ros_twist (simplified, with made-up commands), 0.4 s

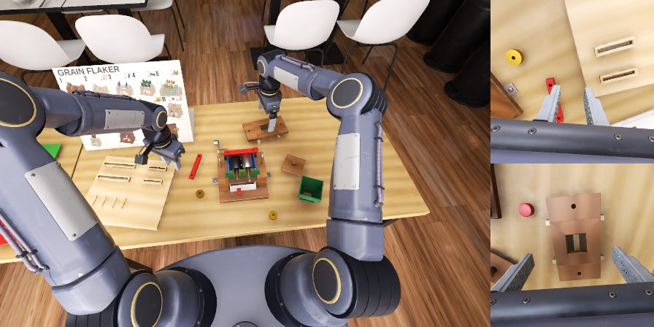R 643 -153 97, 0 0 -100, 99 16 0, 110. L 473 189 90, -1 0 -100, 54 84 -1, 32. Base. Camera 43 -7 733, 53 -6 -84, -11 -99 0

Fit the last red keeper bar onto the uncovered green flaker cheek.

right_twist: {linear: {x: 0.014, y: -0.010, z: -0.095}, angular: {x: 0.00, y: 0.00, z: 0.01}}
right_gripper: {position: 0.110}
left_twist: {linear: {x: 0.073, y: -0.127, z: -0.113}, angular: {x: 0.00, y: -0.02, z: 0.52}}
left_gripper: {position: 0.032}
cmd_vel: {linear: {x: 0.000, y: 0.000}, angular: {z: 0.000}}
